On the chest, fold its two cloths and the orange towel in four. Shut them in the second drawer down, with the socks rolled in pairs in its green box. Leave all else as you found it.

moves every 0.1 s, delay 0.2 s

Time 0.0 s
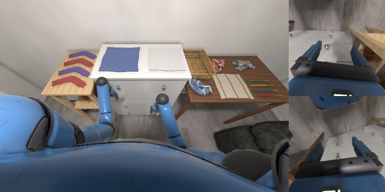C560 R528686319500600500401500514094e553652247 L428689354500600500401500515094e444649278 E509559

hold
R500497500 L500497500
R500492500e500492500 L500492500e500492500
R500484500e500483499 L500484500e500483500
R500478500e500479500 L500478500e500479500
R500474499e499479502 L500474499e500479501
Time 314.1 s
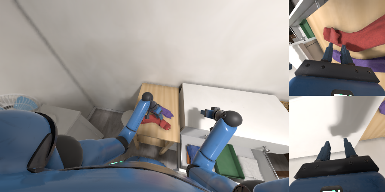C552 R609652333512581557402500520043e566653247 L532675333542589484434542563032e466650280 E511552

L507503494512497511500
L507503493511497511503
L506503494509498509500
L505502495507498506500
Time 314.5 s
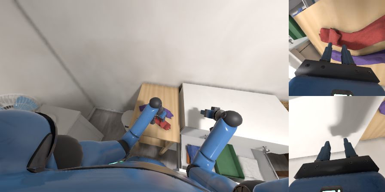C552 R609652333512581557402500520043e566653247 L535676330524597505425515565035e470650274 E511552

L503501497503499503500
hold
hold
L504501497500500501500
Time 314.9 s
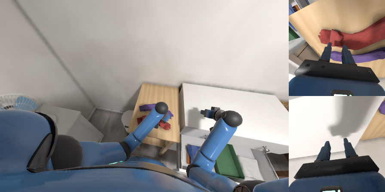C552 R609652333512581557402500520043e566653247 L536677329518598512424507564035e471651273 E511552

L510501492501500502500
L514503488501500503500
L516505486501499504500
L516508486501500505500
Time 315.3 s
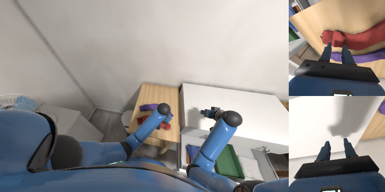C552 R609652333512581557402500520043e566653247 L540677326515598512424504564035e474650272 E511552

L514511487500500505500
L510512490500500504500
L506511494500501503500
L502506497
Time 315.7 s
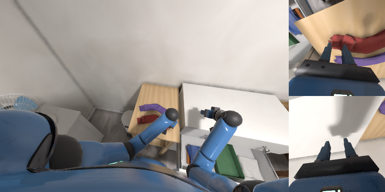C552 R609652333512581557402500520043e566653247 L546681321509599513423498564035e477649272 E511552

hold
hold
hold
L500501500
L500506500
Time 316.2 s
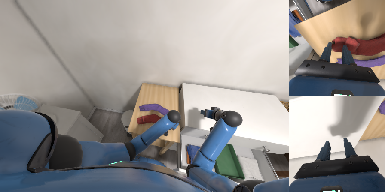C552 R609652333512581557402500520043e566653247 L547684320507599513424497565035e478649271 E511552

L500511500
L500509500500500501500
L500505500
L500503500
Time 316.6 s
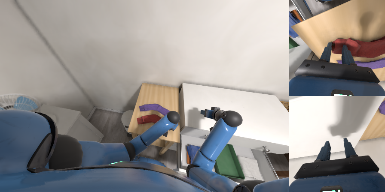C552 R609652333512581557402500520043e566653247 L547687320507599513424497565035e478649271 E511552

L500503500
L500503500
L500503500500500500492
hold
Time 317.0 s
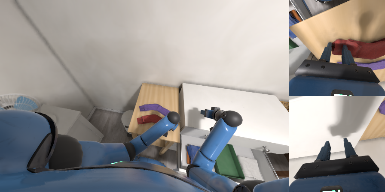C552 R609652333512581557402500520043e566653247 L547688320506599513424496565035e478649271 E511552

hold
L500503500499500499500
hold
hold
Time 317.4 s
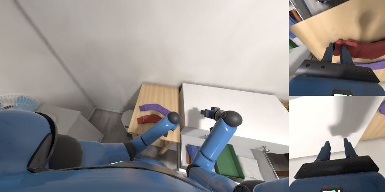C552 R609652333512581557402500520043e566653247 L547688320506599513424496565027e478649271 E511552

L500503499500500500496
L499503500
L498503501500500500493
L497503502
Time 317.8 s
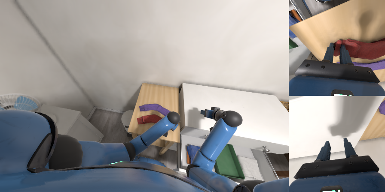C552 R609652333512581557402500520043e566653247 L547688320506599513424496564023e478649271 E511552

L497503502500500500496
L497503502
L497503502500500501494
L496503502500500501494
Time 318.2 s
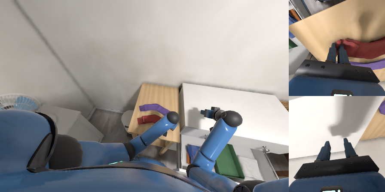C552 R609652333512581557402500520043e566653248 L546688321506599514424496564012e477649271 E511552

L497503501
L498503501
hold
hold
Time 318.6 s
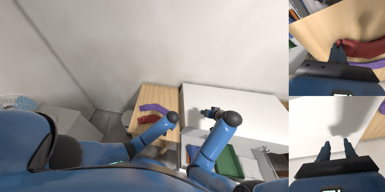C552 R609652333512581557402500520043e566653247 L545688322505599514424495564005e477649271 E511552

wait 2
L499498501498500498500
L498495502496500495500
L496491503494500491500
L496487503492501489500
L496487503491502489500
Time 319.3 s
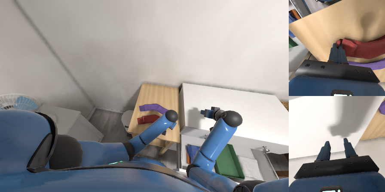C552 R609652333512581557402500520043e566653247 L544687322510599510423502564005e475650272 E511552

L495489504490502488500
L494490505489502488500
L494492506488502488500
L493494507488502488500
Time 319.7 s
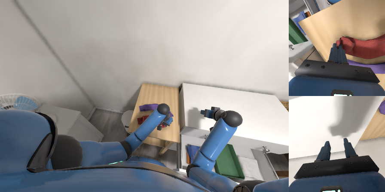C552 R609652333512581557402500520043e566653247 L542681324528596495427525564005e471650274 E511552

L492495507488502489500
L492495507488502489500
L491496507488502489500
L490498508489502489500
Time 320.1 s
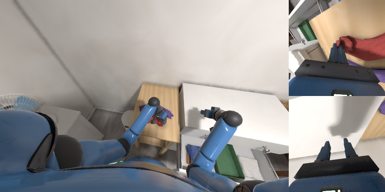C552 R609652333512581557402500520043e566653247 L539678327544587477436549560005e468650279 E511552

L490500509490502489500
L490503509490501490500
L490505509490501490500
L490507509492501491500
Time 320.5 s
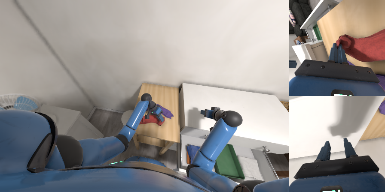C552 R609652333512581557402500520043e566653247 L535678330557573462448568551005e465649283 E511552

L491508508493501494500
L493507506494501496500
L495505504496500497500
hold
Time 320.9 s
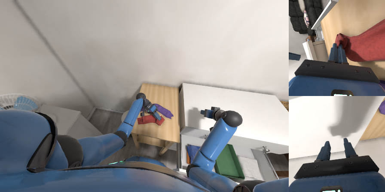C552 R609652333512581557402500520043e566653247 L531681334564561453456579544005e464648287 E511552

L499501500500500499500
L500500500
hold
hold
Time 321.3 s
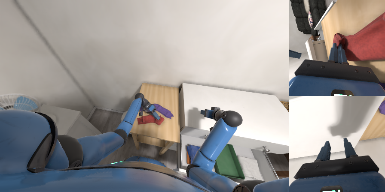C552 R609652333512581557402500520043e566653247 L530682335566557451460582541005e463647289 E511552

hold
L500500500
L499500501500500501507
L500499500
L501497499500500500511
L501497499
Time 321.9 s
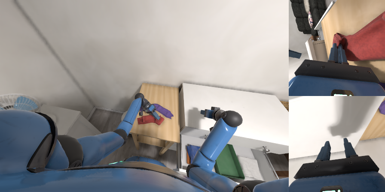C552 R609652333512581557402500520043e566653247 L530682335566558451459582541005e464647289 E511552

L500497499
L499497500
L497496502
L495495504
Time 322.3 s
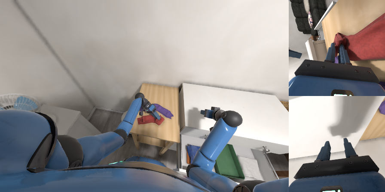C552 R609652333512581557402500520043e566653247 L530681335566558451459581541016e464647289 E511552

L493494505
L492493506
L492492506500500500503
L495493504503500502500
